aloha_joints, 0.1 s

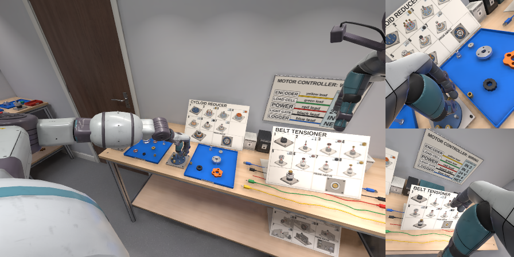R joints 98 22 -50 106 51 -115 60, 693 0 483, 0 0 -100, 100 0 0, 119, tips 21 -13 152, 30 130 154, 6 130 155. L joints 22 84 -22 111 52 -44 43, 609 535 91, 4 0 -100, -100 -9 -4, 2, tips 22 -46 153, 34 -67 154, 9 -69 154. Torso joints 519. Camera 153 60 665, 64 56 -53, 66 -75 0
[0.382, 1.469, -0.381, 1.941, 0.906, -0.769, 0.751, 0.02, 0.022, -0.046, 0.153, 0.034, -0.067, 0.154, 0.009, -0.069, 0.154, 1.718, 0.376, -0.866, 1.850, 0.888, -2.008, 1.045, 1.00, 0.021, -0.013, 0.152, 0.030, 0.130, 0.154, 0.006, 0.130, 0.155, 0.519]

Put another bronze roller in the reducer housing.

[0.317, 1.521, -0.399, 1.921, 0.894, -0.673, 0.793, 0.00, 0.022, -0.053, 0.151, 0.032, -0.063, 0.153, 0.009, -0.065, 0.152, 1.719, 0.374, -0.868, 1.847, 0.887, -2.007, 1.044, 1.00, 0.021, -0.013, 0.152, 0.030, 0.130, 0.154, 0.006, 0.130, 0.155, 0.519]
